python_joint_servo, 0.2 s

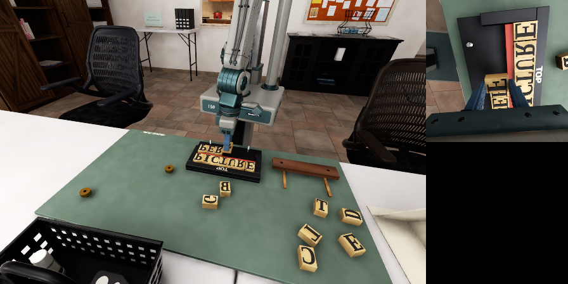R joints -31 28 -17 136 26 18 72, 390 94 79, 0 0 -100, 99 16 0, 41. Torso joints 495. Base. Camera 927 263 476, -75 -32 -57, -40 92 1
arm.servo_j([-0.545, 0.490, -0.301, 2.379, 0.457, 0.320, 1.249])
arm.gripper.move(0.041)
torso.move(0.495)
base.move(0.000, 0.000, 0.000)

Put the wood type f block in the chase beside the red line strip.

arm.servo_j([-0.500, 0.536, -0.249, 2.378, 0.489, 0.269, 1.217])
arm.gripper.move(0.031)
